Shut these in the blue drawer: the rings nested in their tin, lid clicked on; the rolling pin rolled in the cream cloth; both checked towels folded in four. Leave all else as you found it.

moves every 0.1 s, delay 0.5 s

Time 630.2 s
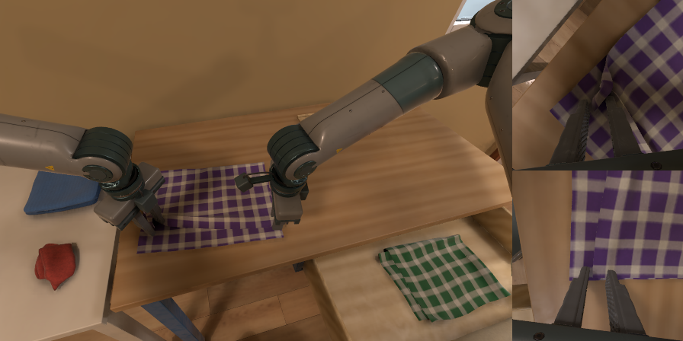C546 R514633332496599514494486599024e591530339 L438633328497599511543492590024e363536301 E494546

R501499491 L494499487
R501498491 L494498488499503500500
R502498491499500500500 L495497488499502500500
R502496491498500500500 L495495488498502500500
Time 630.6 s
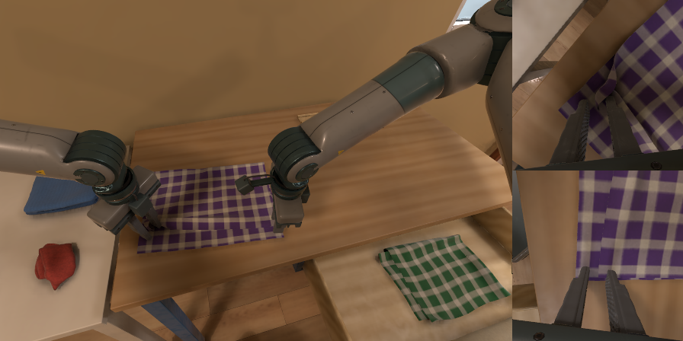C546 R514633329497599513494487599024e590529339 L436633325498600510544492589024e361536298 E494546

R502493492 L495493489498502500500
R502489493 L496489490498503500500
R502485494499500499500 L497485492e496490492
R501481495498500499500 L498481493499503500500e497487492
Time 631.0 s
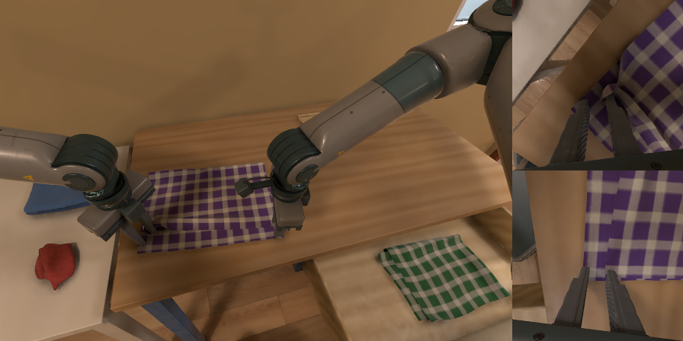C546 R514633327497599511494488599024e590529339 L434633321498600508546494588024e359537296 E494546

R501478496 L498478495498503500500
R501477497498500500500 L499476497
R501477498 L500476498498502500500
R501479499498500500500 L501479499498502500500
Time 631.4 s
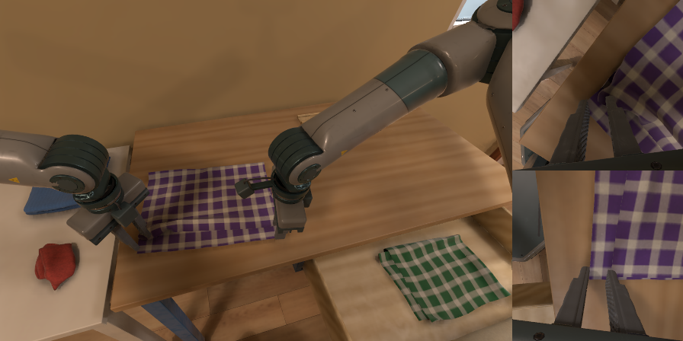C546 R515631325497599510494490599024e590527339 L432631318499600506549495587024e356535292 E494546

R500482499e502486494 L501482499498503500500
R500487499e501490496 L501487499
hold
L501496499
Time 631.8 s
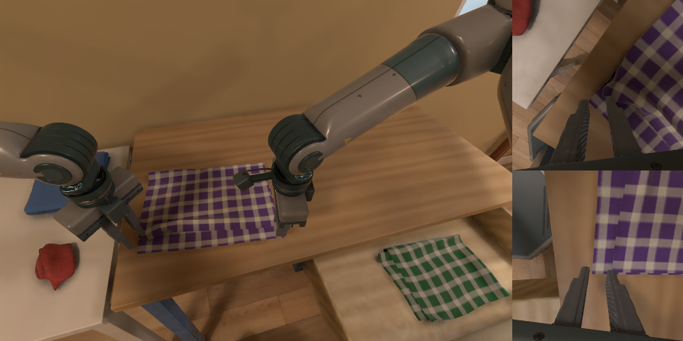C546 R515624324498600508494492599024e592523337 L432624317499600504551497586024e355531289 E494546

hold
R501499499
hold
R501499499
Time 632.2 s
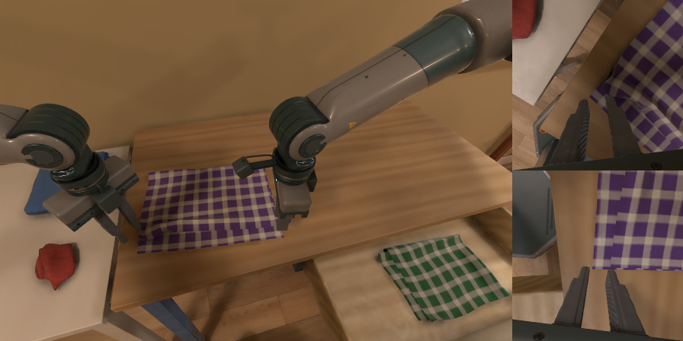C546 R515619324498600507494493600024e592519335 L432619317499600503554498584024e355529288 E494546

hold
R502499500
R503500500 L502499499
hold
hold
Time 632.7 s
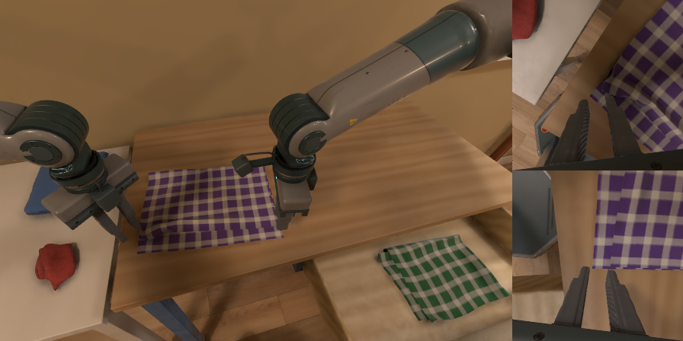C546 R515618324498600506494494600024e593519335 L432619317499600502554498584024e355528288 E494546

hold
hold
R500499501500501500500 L502499500500501500500
R499498503500503500500 L503499500
R497498507499505500500 L506499500500503500500
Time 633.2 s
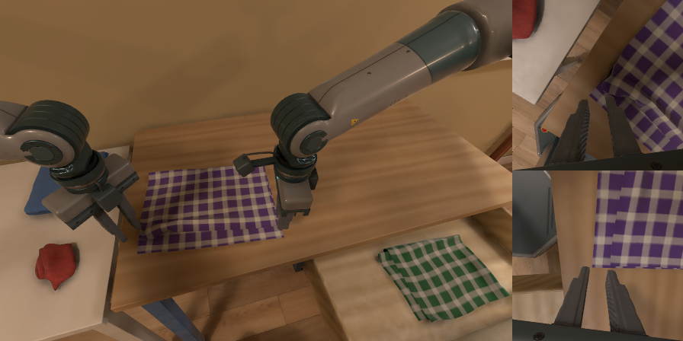C546 R515619324498600506494494600024e593519335 L432619317499600502554498584024e355528289 E494546

R494497511499508500503 L508500499500505500503
R492496517499511500500 L512500499500507500500
R490495522500515500500 L514500500500509500500
R487495527500518500500 L517500500500511500500e514496516
R485494530500520500504 L519500500500512500500e516494517
R483494531500522501500 L521501500500513500500
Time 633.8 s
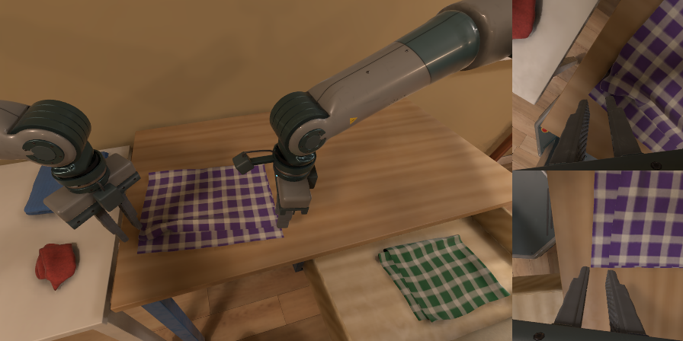C546 R515618325498600506497494600024e593519335 L433619317499600502556498583024e356528290 E494546

R482495532500522501500e483499504 L522501500499513500504
R481496531500523501500 L522501500499514500500
R480497531500523501504 L521501500499514500500
R478498530500523501500 L521501500500514500500
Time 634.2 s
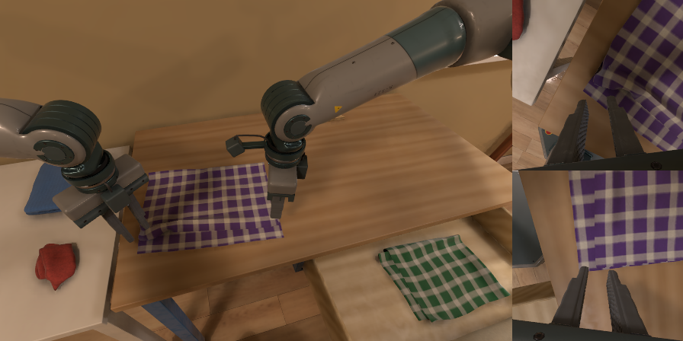C546 R511617333500600505514495599031e590519336 L437619317499600502564499577027e360527294 E494546

R477499529500522501500 L521501500500513500503
R476500528500522501500 L521502501500513500500
R475501527499522501504 L521503501500513500500
R474502526499522501500 L521504501500514500500
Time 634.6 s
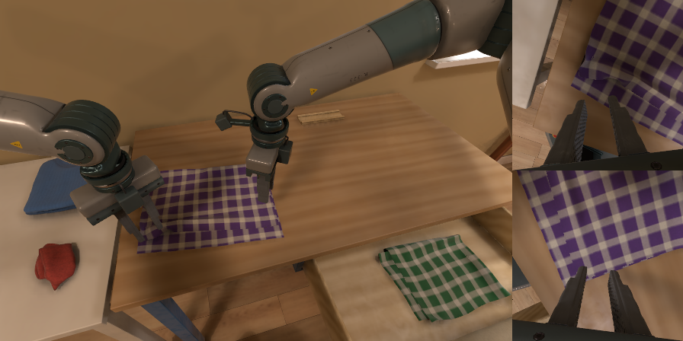C546 R506616342500600504535496594031e585518337 L443619317499600502573499568031e365526299 E494546

R473503526500522501500 L521504501500514499503
R472504525500522500500 L521504501499514499500
R472505524500523500504e465508505 L520505501499513500500e520502516
R471507522500523501500e464508504 L520506501500513500500
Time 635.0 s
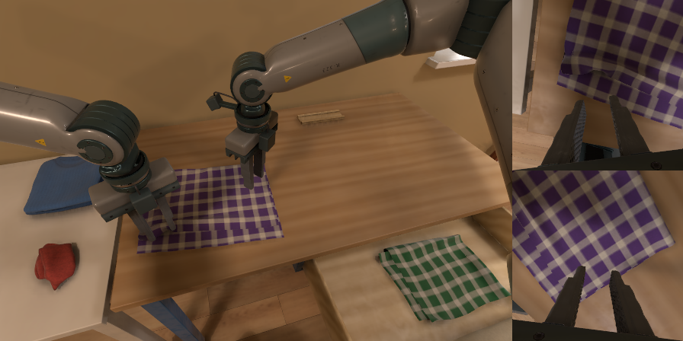C546 R498615352501600503558497582035e578519339 L450620318499600501583500556034e371525305 E494546

R471508522500522501500e465512504 L520506501500514500503
R471510521500522501500e465513503 L520506502500514500500
R471511520500522501504e465516503 L520507502500513500500
R471513518500522501500 L519507503500511500500
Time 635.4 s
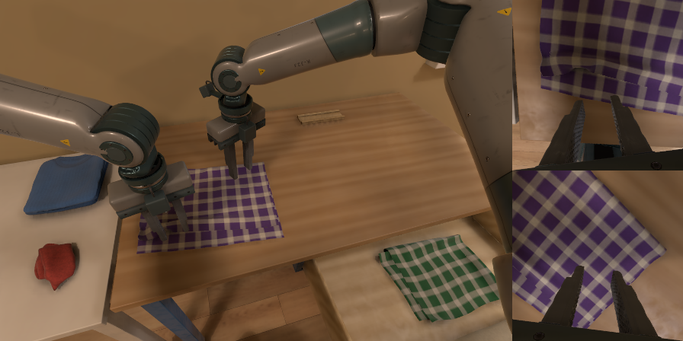C546 R490616361501600502576498565039e568522341 L456621318500600501591500542037e377526310 E494546

R471514516500521501500 L519508502500509500503
R472514514500516501500 L518507502
R475514512501510500503 L516507501
R479512510501505500500 L514506501
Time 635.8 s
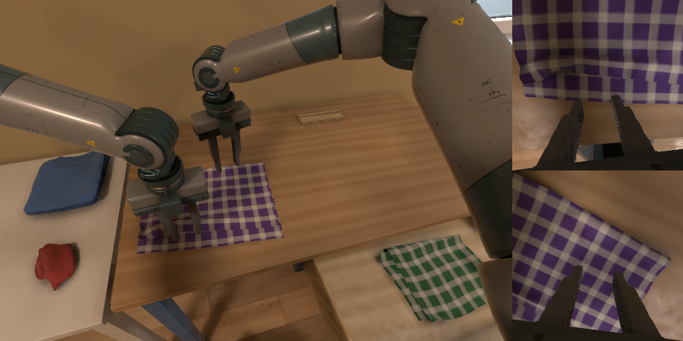C546 R479620369501600500591499540047e554526343 L463624319500600500596500526040e385527316 E494546

R484510508 L511504500
R488506506 L509503500
R492504504 L506501500
L504500500
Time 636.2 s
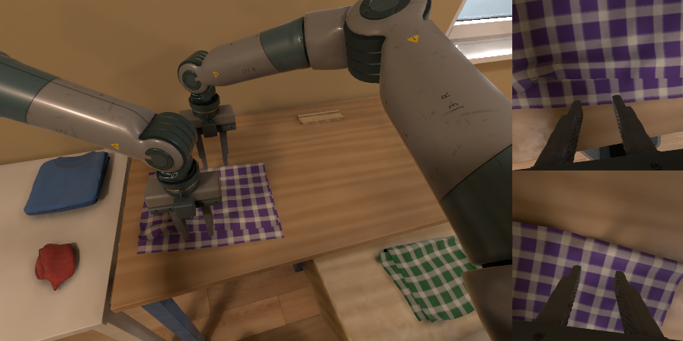C546 R471624374500600499598500521047e546530343 L469626320500600500598500517043e390529319 E494546

hold
hold
hold
R501500499 L501501499
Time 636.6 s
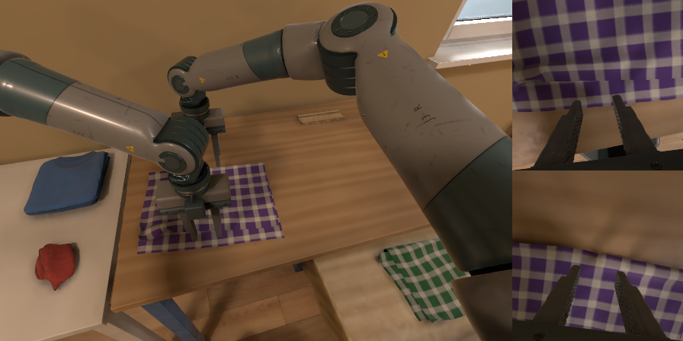C546 R464628377501600500599499517050e537536342 L473628320500600500599500517043e394531322 E494546

R501502499 L501503499
R501505500 L501506499
R501508500 L501508499
R501509500 L501510499
R502509500 L501510499
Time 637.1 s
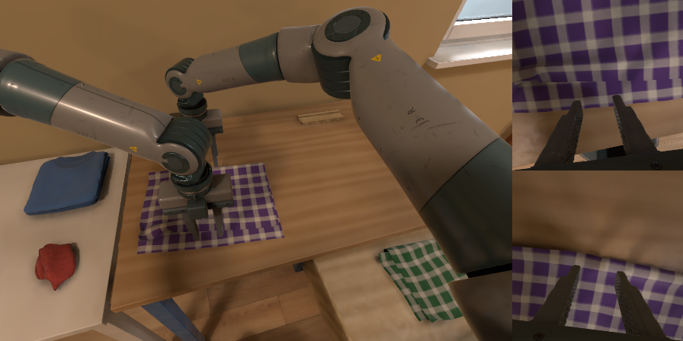C546 R463629378500600500599500517050e537536342 L473629320500600500599500517043e395531322 E494546

R502509500 L501510499
R502510500 L500510499
R501510500 L500510499
R501510500 L500510499e502507502
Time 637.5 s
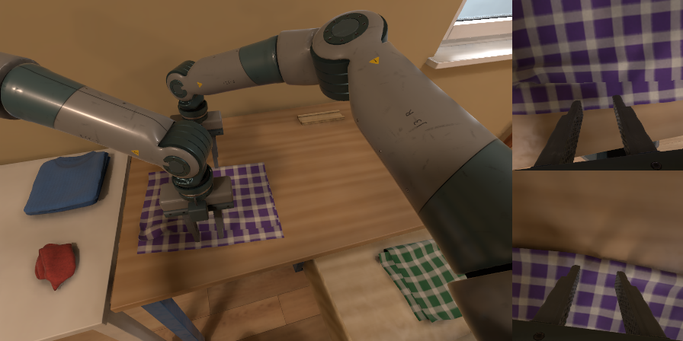C546 R463631378500600500599500517050e537537343 L473631320500600500599500517043e395532323 E494546

R501507500 L501509499e502506502
R501505499 L501507498e502504502
R501503499
hold
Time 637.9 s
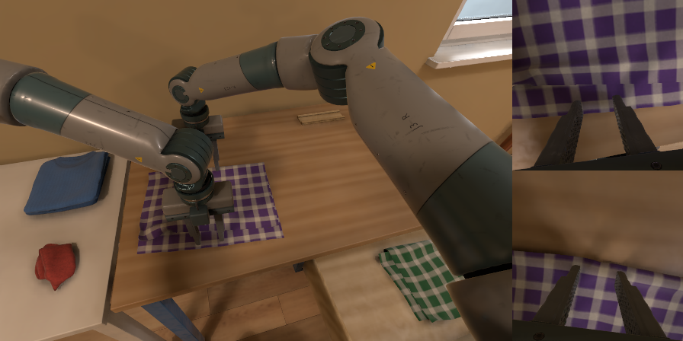C546 R464635378500600500599500517050e536540343 L473635320500600500599500517043e395536324 E494546

hold
hold
R501502499500500500495 L501502499500500500497
hold
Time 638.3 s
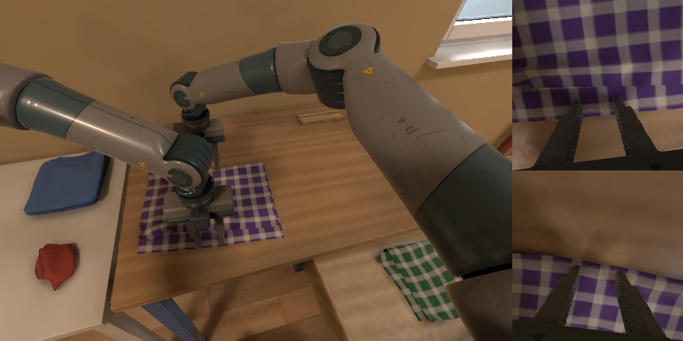C546 R464637379500600500599500517050e536541343 L473637320500600500599500517043e396537324 E494546

hold
hold
R501501499500500500496 L500502499499500500495
hold
hold
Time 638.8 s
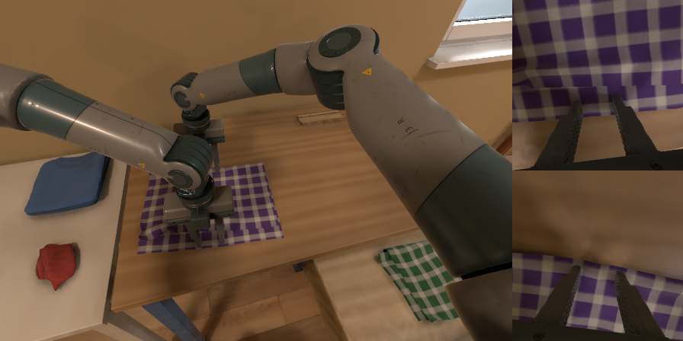C546 R463637379500600500599500517045e536541343 L473637321500600501599500517042e396537324 E494546

hold
R501502499500500500495 L500502499500500500497
hold
hold
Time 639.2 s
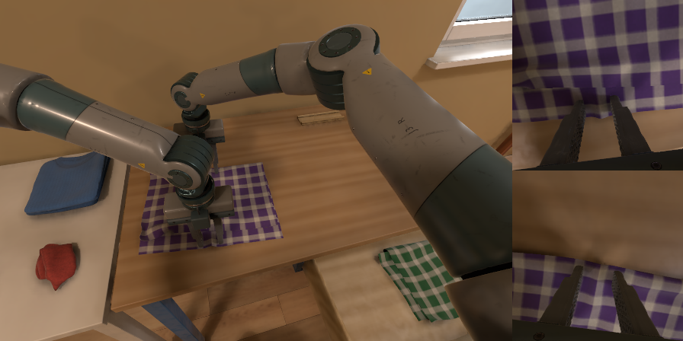C546 R463637379500600500599500517041e536541344 L473637321500600500599500517036e395537324 E494546

hold
R501501499500500500495 L501502499500500500495
hold
hold
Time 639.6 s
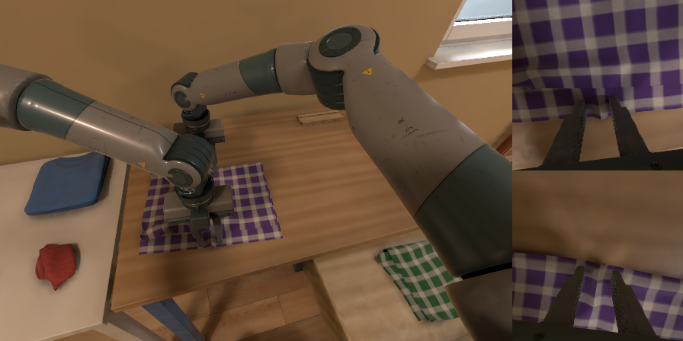C546 R463637379500600500599500517037e536541344 L473637321500600500599500517033e395537324 E494546

hold
R501502499500500500496 L501502499500500500497
hold
hold
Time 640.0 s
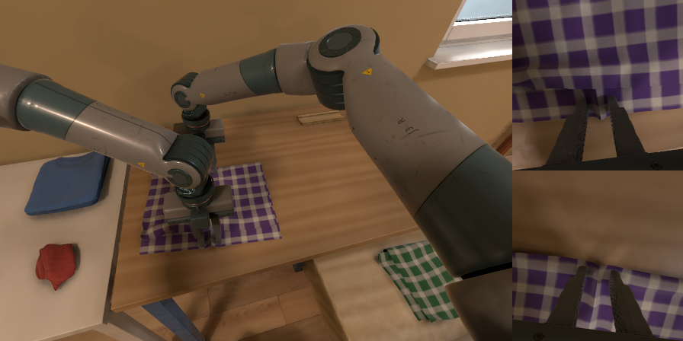C546 R463637379500600500599500517033e536542344 L473637321500600500599500517028e395537324 E494546

hold
R501501499500500500495 L500502499500500500495
hold
hold
hold
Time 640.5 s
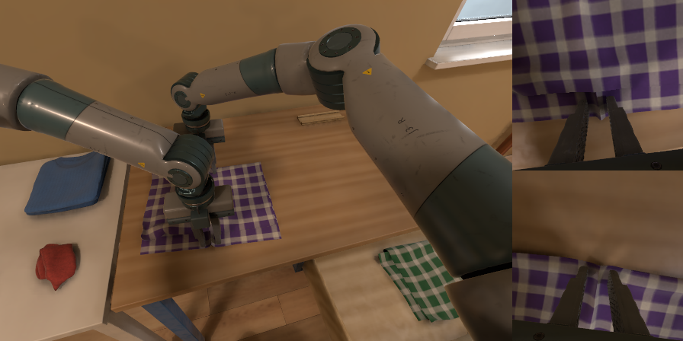C546 R463637379500600500599500517029e536542344 L473637321500600500599500517026e395537324 E494546

R501502499500500500495 L501502499500500500496
hold
hold
hold
R501501498500500500496 L501502499500500500497
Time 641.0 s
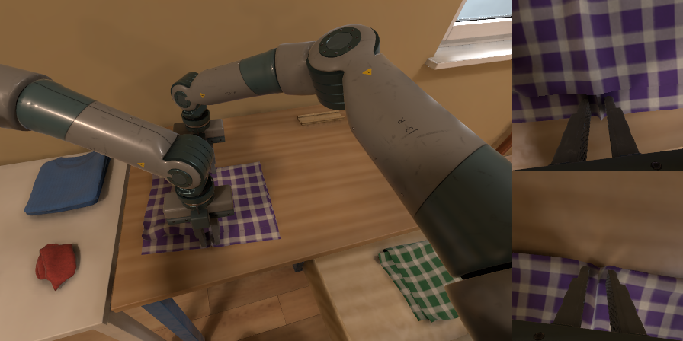C546 R463637379500600500599500517025e536541343 L473637321500600500599500517021e395537324 E494546

L501502499500500500497
hold
hold
R501502499500500500495 L500502499500500500495
hold
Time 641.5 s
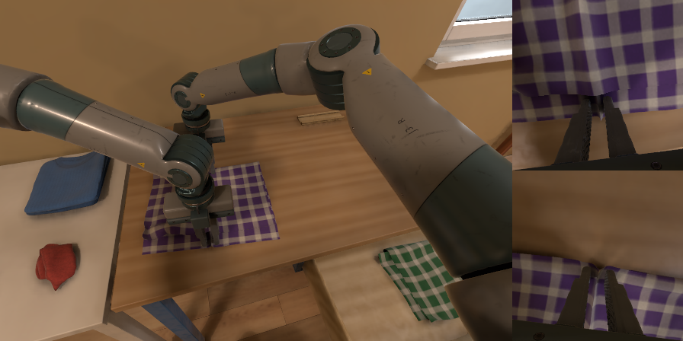C546 R463637379500600500599500517020e536542344 L473637321500600500599500517017e395537324 E494546

R501502499500500500496 L500502499500500500497
hold
R501501499500500500497 L501502499500500500497
hold
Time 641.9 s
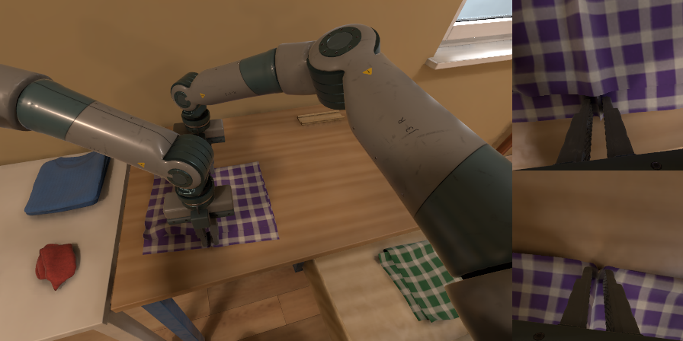C546 R463637379500600500599500517012e536541343 L473637320500600500599500517011e395537324 E494546

hold
hold
hold
hold
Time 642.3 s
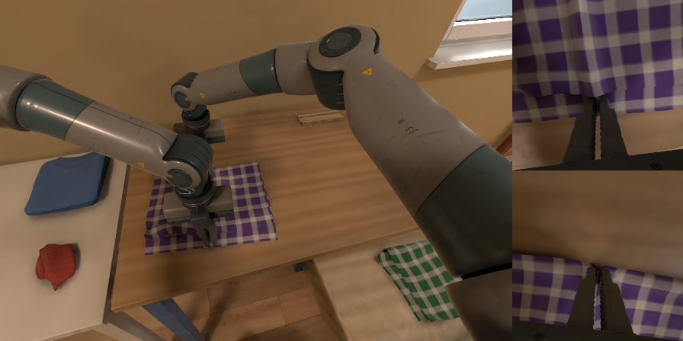C546 R463637379500600500599500517002e536541344 L473637321500600500599500517003e395537324 E494546

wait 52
R501500499 L500500499
R501497499 L500498499
R501493498 L500494499
R501488498 L501489499
R501484498 L501485499
R501482499 L501483498
R501482499 L501483499
R501483499 L501483499
R501483499 L501483499
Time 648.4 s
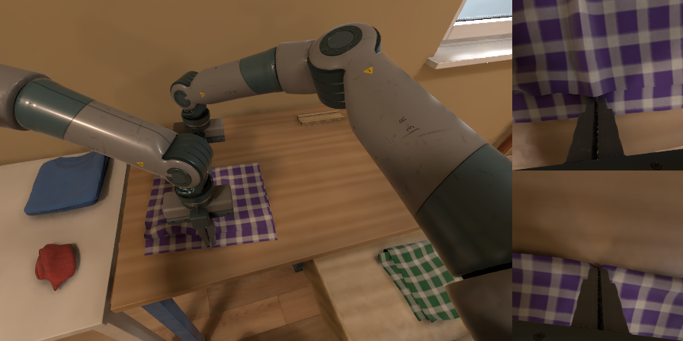C546 R464635378500600500599500517002e536540343 L473636320500600500599500517003e395536323 E494546

R501483499 L501483499
R501483499 L501483499
R501484499 L501483499
R501487499 L501486499
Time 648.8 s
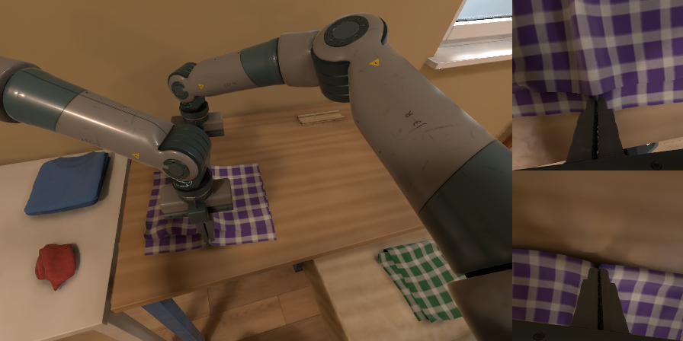C546 R464630379500600500599500517002e537537343 L473630320500600500599500517003e394532323 E494546

R501490499 L500490499e501493497
R501493499
hold
hold
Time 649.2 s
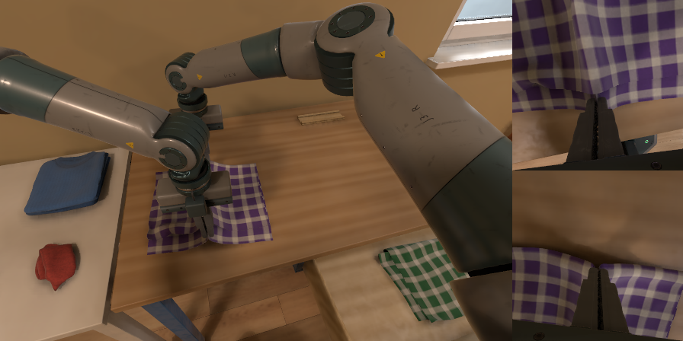C546 R464625379500600500599500517002e538534342 L473625320500600500599500517003e393529321 E494546

L501499499
hold
hold
hold
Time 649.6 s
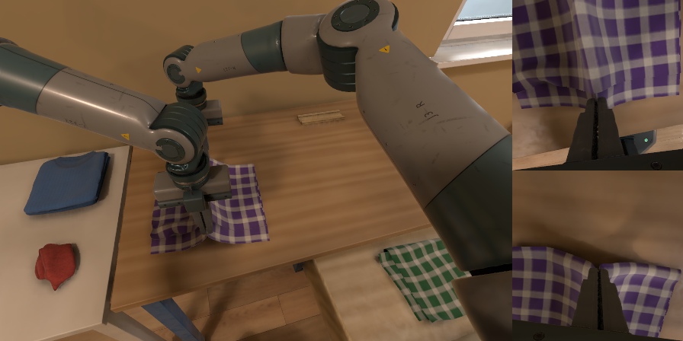C546 R464622379500600500599500517002e538533342 L473622320500600500599500517003e393526320 E494546

R501498499 L501498499
R501496499 L501496499
R501495499 L501495499
R501493499 L501493499
R501491499 L501492499
R501489499 L501489499
R501488499 L501488499
R501486499 L501486499
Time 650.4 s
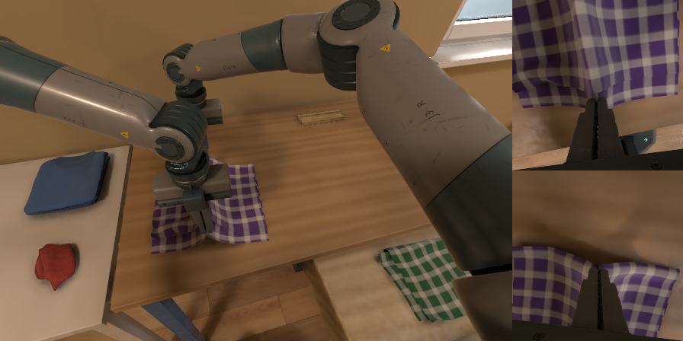C546 R464621379500600500599500517002e538532342 L473622320500600500599500517003e393526320 E494546

R501484499 L501484499
R501482499 L501482499
R501481499 L501481499
R501480499 L501481499
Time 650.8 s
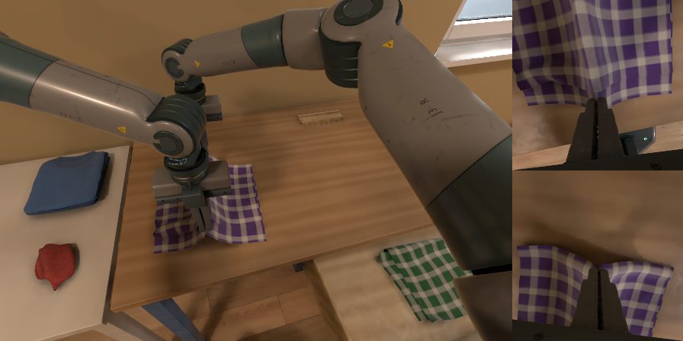C546 R464618379500600500599500517002e538531342 L473619320500600500599500517003e393524319 E494546

R501480499 L502481499
R502480499 L502481499
R502480499 L502480499
R502480499 L502480499e501487494
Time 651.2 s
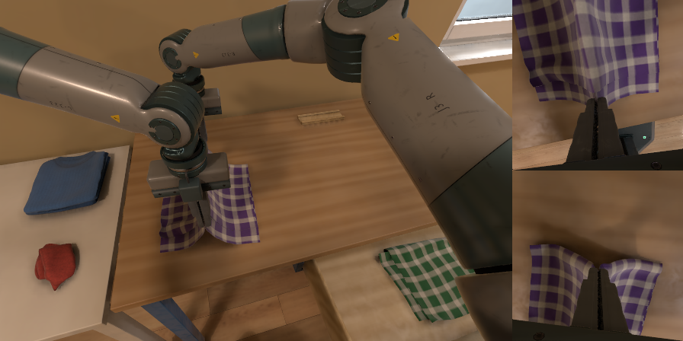C546 R464613379500600500599500517002e538528341 L473614320500600500599500517003e392521318 E494546

R502480498 L502480498
R503480498 L503481498
R503480498 L503480499
R504480499 L504481499
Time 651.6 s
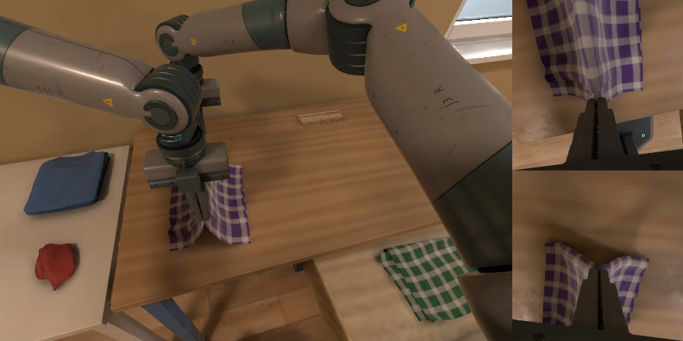C546 R464608379500600500599500517002e539526340 L473608320500600500599500517003e392518317 E494546

R505481499 L505480499
R507481498 L506481498500501500500
R508481497500501500500 L506482497
R511481497500502500500 L506483496500503501500
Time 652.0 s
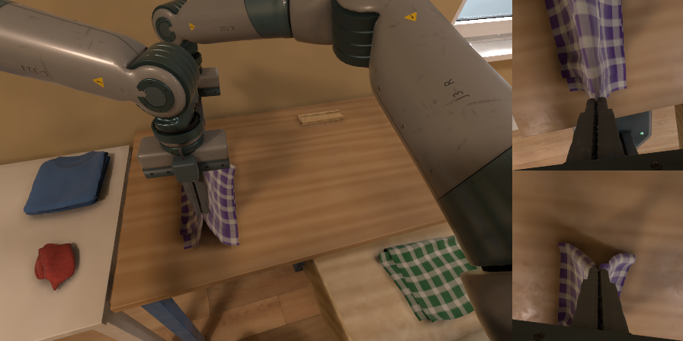C546 R464602378500600500599500517002e539522340 L474602320500600500599500517003e392514315 E494546

R513482497500504500500e509488497 L506483496500504501500
R516484497500505500500 L507483495500504500500
R517484496500505500500 L507484495500505500500
R519485496500505500500 L508485495500505500500
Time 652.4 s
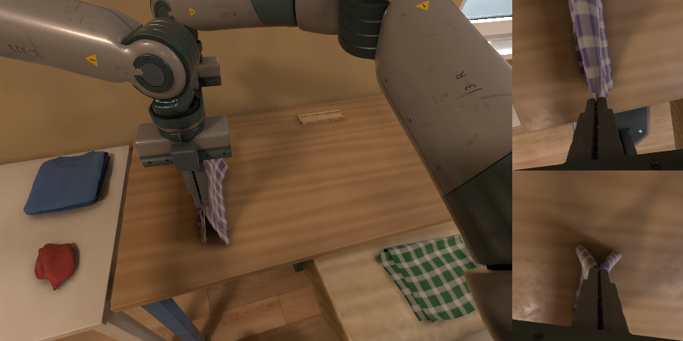C546 R466595378500600500599500517002e541518338 L475595320500600500599500516003e393510313 E494546

R520486496500506500500 L508486494500506500500
R521487495500506500500 L508487494500506500500
R522488495500507500500 L509488494500507500500
R523489494500507500500 L509489494500507500500
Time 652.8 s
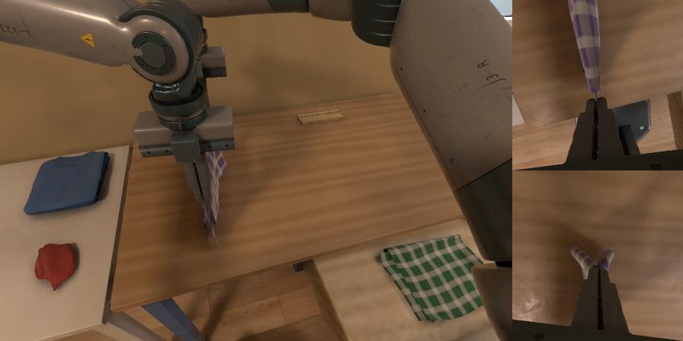C546 R469590378500600500599500513002e544515338 L477591319500600500599500513003e394507313 E494546

R524489495500507500500 L509490494500507500500
R524490494499507500500 L509490494500507500500
R525490494499507500500 L509490494500507500500
R525491494500507500500 L509491494500508500500
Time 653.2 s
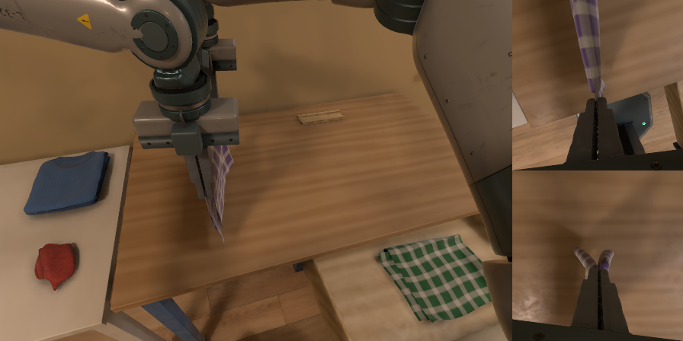C546 R476586376500600501600500505002e552510336 L479586317500600500600500505003e396505312 E494546

R525491494500508500500 L509492494500508500500
R525492493500508500500 L510493494500508500500
R525493493500508500500 L510493495500507500500
R526493493500507500500 L511494495500507500500
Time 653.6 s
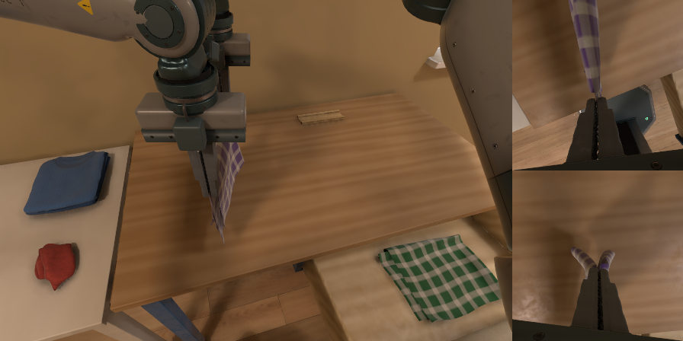C546 R484583375500600500600500497002e559507335 L482583316500600500600500497003e398503313 E494546

R526494492500507499500 L510494495500507500500
R525495493499507499500 L510495495500507500500
R524496493499507500500 L509496495500508500500
R522496493500507500500 L508497496500507500500
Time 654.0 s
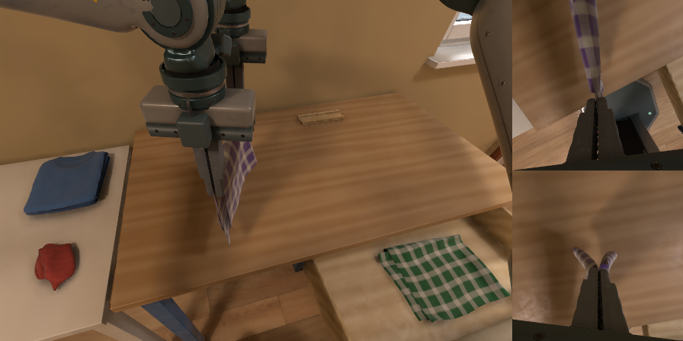C546 R492580373500600500599500488002e567504334 L485581314500600500599500489003e401502313 E494546

R520496494500507500500e516494494 L506497497500507500500
R518497494500507500500 L505497497500506500500
R516497494500506500500 L503497497500506500500
R514497495500506500500 L502498498500506500500
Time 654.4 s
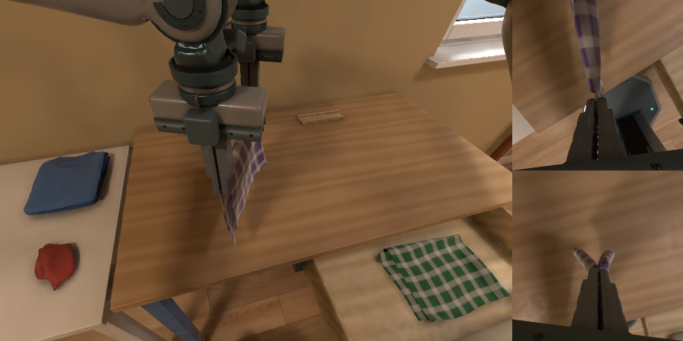C546 R500579371500600500598500481002e575502332 L488579313500600500598500481003e404502314 E494546

R512498495500505500500 L501498499500506500500
R510498496500505499500 L500498499500505500500
R507499497500505499500 L499498499500504500500
R504498498 L499499499500503500500
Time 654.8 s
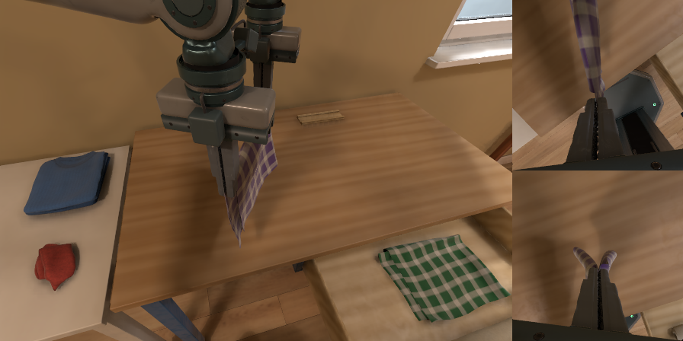C546 R505578370500600500597500474002e579501330 L489579312500600500597500474003e405502315 E494546

hold
hold
hold
hold
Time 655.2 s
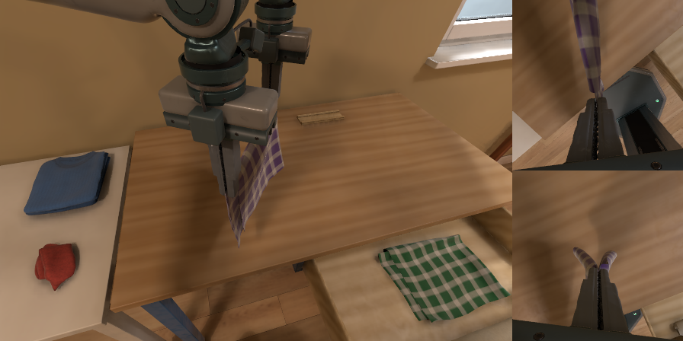C546 R509578368500600500595500468002e583499328 L490578312500600500595500468003e406503316 E494546

hold
R499499498 L499499499
hold
L499499498
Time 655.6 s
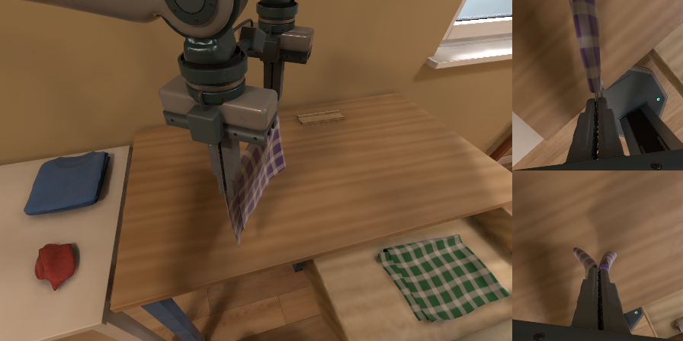C546 R510578368500600500594500466002e584499328 L490578312500600500594500466003e406503316 E494546

L499499498
hold
hold
hold
hold
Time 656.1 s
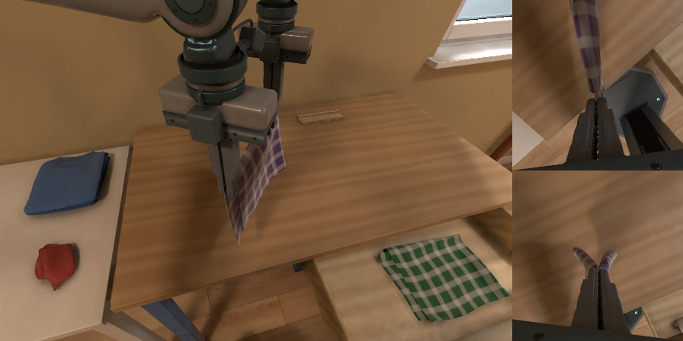C546 R510578368500600500594500466002e584499328 L490578313500600500594500466003e406503316 E494546

hold
B500500498
B499501492
B498502482
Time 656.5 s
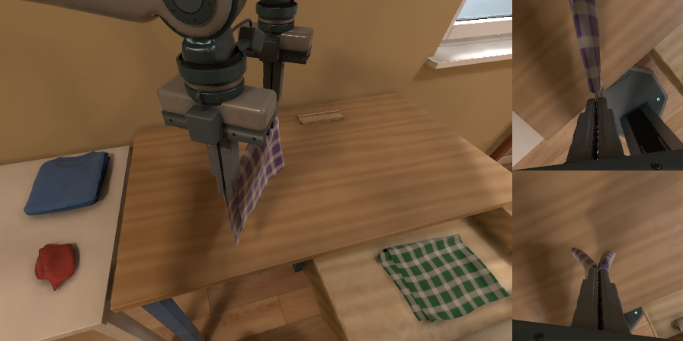C546 R510578368500600500594500466002e584499328 L489578312500600500594500466003e405503316 E494546

B498504472
B497505463
B496506454
B495506446
B495507439
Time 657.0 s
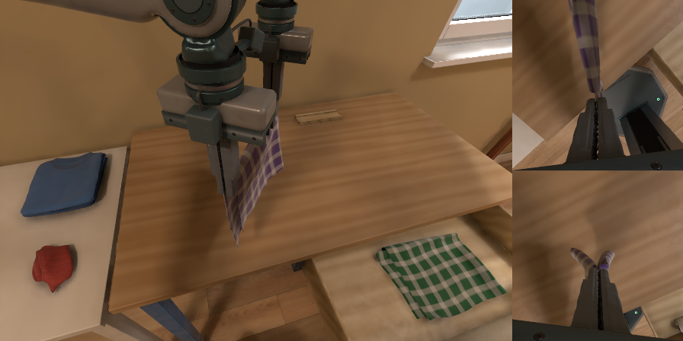C546 R510578368501600500594499466002e584499327 L489578312500600500594500466003e406503315 E494546

B495508433
B494509428
B493510424
B493510421
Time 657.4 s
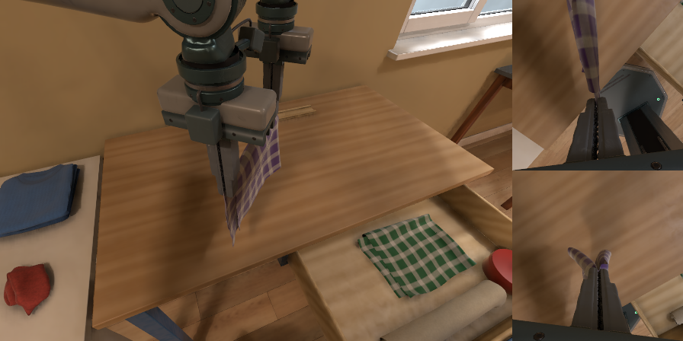C546 R510578368501600500594499466002e584499327 L489578312500600500594500466003e406503315 E494546

B494510419
B494510419
B493510420
B493510421
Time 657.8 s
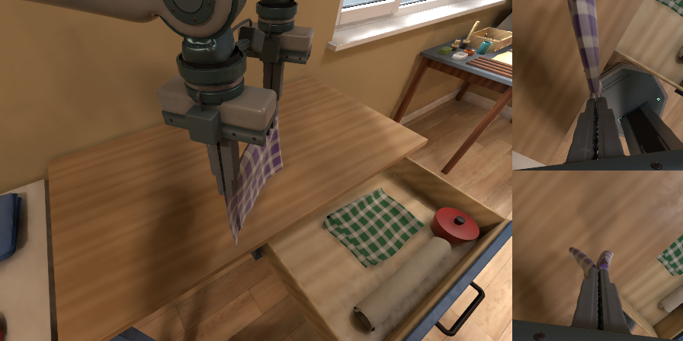C546 R510578368500600500594500466002e584499327 L489578312500600500594500466003e405503315 E494546

B494510424
B494509429
R499499499 B495508434
B495508440
